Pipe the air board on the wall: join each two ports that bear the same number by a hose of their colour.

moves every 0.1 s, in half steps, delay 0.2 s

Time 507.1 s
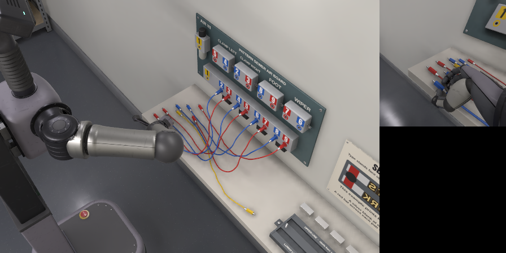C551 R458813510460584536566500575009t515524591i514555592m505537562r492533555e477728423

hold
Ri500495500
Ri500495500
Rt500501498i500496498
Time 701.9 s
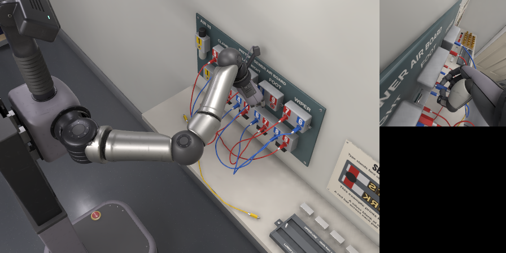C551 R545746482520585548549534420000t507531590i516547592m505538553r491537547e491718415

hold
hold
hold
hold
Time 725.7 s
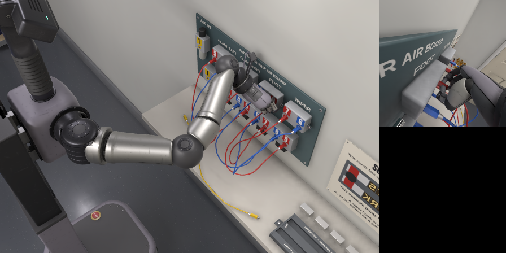C551 R554747473538590522560494420000t512535588i515552593m505538553r491537547e491722415

hold
R507498519507496505500
R509496519516496511500
R509496517525496518500
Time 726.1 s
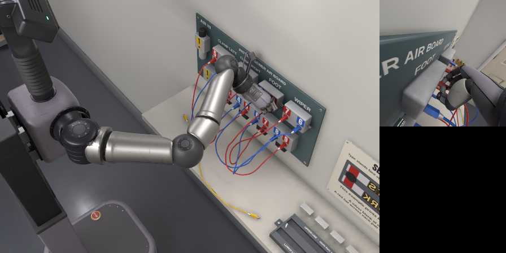C551 R554747473538590522560494420000t512535587i515552593m505538553r491537547e491722416

R509494517530496521500e500504490
R509494517533496525500e498504490
R509494515533496525500e499504492
R509494515530496523500e499502492
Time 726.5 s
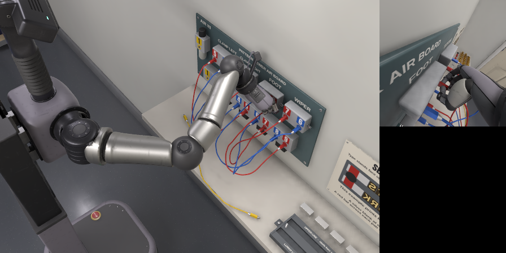C551 R554746473529589534560510421000t511535588i515552593m505538553r491537547e491722414

R509494515527496517500
R507494517518496511500
R507494517
hold
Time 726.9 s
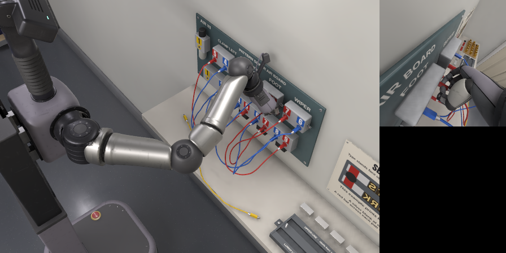C551 R554746473518586549557531424000t511535588i515552593m505538553r491537547e490723412

hold
R504496511
R501498504t506518487i506474482
R498498502t502507496i502490495
R498498502t500499500i500501500
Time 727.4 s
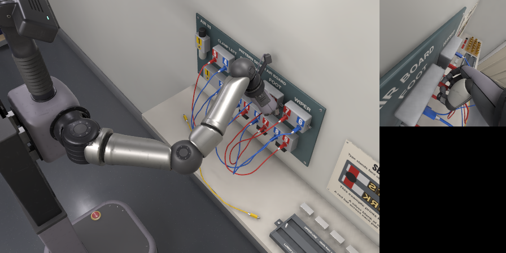C551 R554746473516585550557534425000t511535588i515552593m505538553r491537547e490723411

Rt500498500i500503500
R496498503t500500499i500501500
R496494499t500499500i500501500
R490488492t500493500i499505499m500500501r500500501
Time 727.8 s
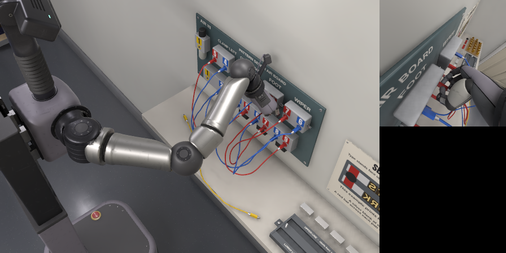C551 R554746473516584551558534426000t511533589i515554593m505538553r491537547e490723410

R476476480t501492501m500499504r500499504
R460464468500498500500t503493502i500503499m500498506
R436454471502490498500t503496502i500498500m500499506r500499504
R416452484501484496500m500500505r501499504
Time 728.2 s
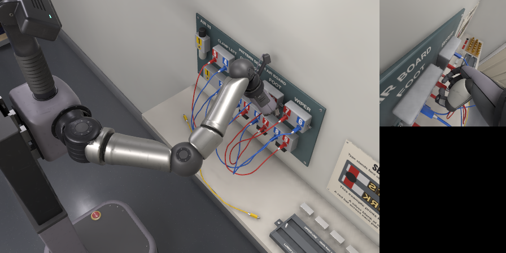C551 R552745472516584551558534426007t511528589i514557592m505538554r491537548e489723408

R400458511501474494500i500497500m500500504
R395464539501468492500r501499503
R395474561501464492500r500499502e502502502
R395480573501464492500
